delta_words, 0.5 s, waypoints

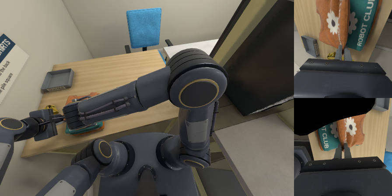R -285 459 200, -39 83 40, -22 -50 84, 7. L -413 462 163, -13 86 49, 22 50 -84, 6. Base. Head -5 58. Camera 586, 0 85 53, 100 0 0

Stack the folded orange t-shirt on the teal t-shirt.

R right 5 down 27 near 20 tipnear 4 tipright 1 close 1 L right 6 down 27 near 20 tipnear 4 tipright 1 close 2 B500500500
